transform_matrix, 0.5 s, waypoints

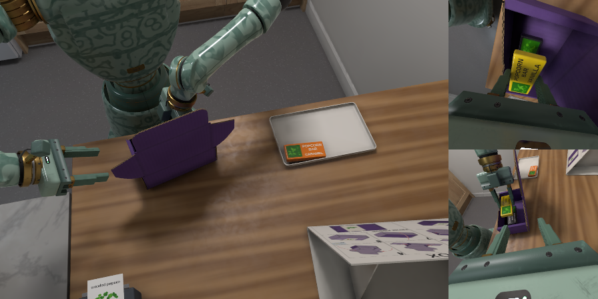R 594 -170 196, -4 82 -57, 100 6 1, 60. L 514 6 93, 0 -37 -93, 100 4 -2, 50. Base. Camera 1046 -54 876, -47 19 -86, 40 92 -2
right matrix: -0.040 0.998 -0.039 0.594 0.572 0.055 0.818 -0.170 0.819 0.011 -0.573 0.196; gripper: 0.060
left matrix: -0.041 0.999 -0.003 0.514 0.927 0.037 -0.373 0.006 -0.373 -0.018 -0.928 0.093; gripper: 0.050
base: 0.000 0.000 0.000

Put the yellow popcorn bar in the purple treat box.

right matrix: -0.040 0.998 -0.040 0.594 0.572 0.055 0.818 -0.169 0.819 0.010 -0.574 0.196
left matrix: -0.042 0.999 -0.003 0.516 0.926 0.038 -0.376 0.005 -0.376 -0.019 -0.927 0.035; gripper: 0.065
